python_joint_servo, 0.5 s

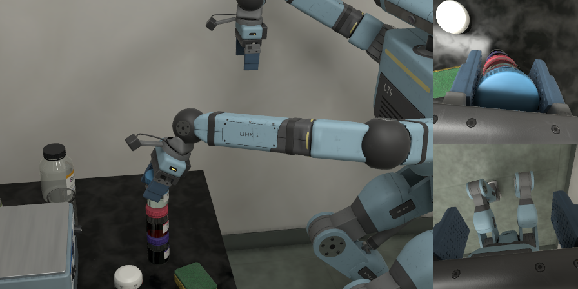R joints 117 28 -93 96 -65 97 -111, 551 -105 351, 0 0 -100, 0 -100 0, 94. L joints 108 28 -115 65 93 -58 39, 845 276 211, 50 1 -87, 1 -100 0, 51. Torso joints 181. Camera 920 1410 995, -16 -84 -51, -98 17 3
right.servo_j([2.040, 0.494, -1.627, 1.674, -1.141, 1.693, -1.946])
right.gripper.move(0.094)
left.servo_j([1.889, 0.497, -2.014, 1.142, 1.622, -1.010, 0.680])
left.gripper.move(0.051)
torso.move(0.181)

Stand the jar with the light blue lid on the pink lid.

left.servo_j([1.882, 0.498, -2.014, 1.144, 1.616, -1.004, 0.684])
left.gripper.move(0.041)
